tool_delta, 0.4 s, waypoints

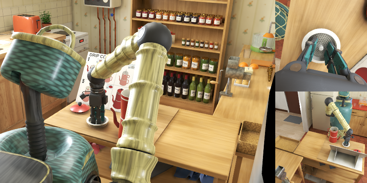R -173 698 1293, 1 100 0, 25 0 97, 33. Base. Camera 731, 1 39 92, 100 -4 0

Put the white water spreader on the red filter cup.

R500500500499500500474 B500500500
